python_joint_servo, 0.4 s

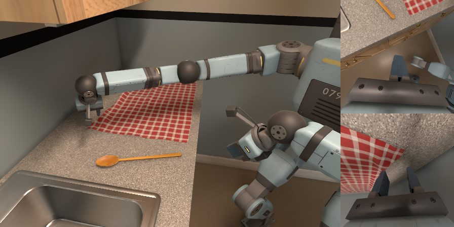R joints 78 34 -59 29 38 -90 -89, 788 -660 990, -3 -45 -89, 99 -16 5, 44. L joints 85 13 -87 101 81 -58 8, 516 -135 1048, 9 -57 -81, -99 -17 0, 0. Torso joints 286. Camera 915 103 1456, -48 -68 -56, -82 57 2
right.servo_j([1.357, 0.596, -1.031, 0.508, 0.655, -1.575, -1.551])
right.gripper.move(0.044)
left.servo_j([1.487, 0.231, -1.512, 1.761, 1.418, -1.011, 0.143])
left.gripper.move(0.000)
torso.move(0.286)

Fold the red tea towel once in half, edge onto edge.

right.servo_j([1.314, 0.544, -1.044, 0.379, 0.632, -1.458, -1.636])
left.servo_j([1.487, 0.230, -1.512, 1.762, 1.418, -1.011, 0.145])
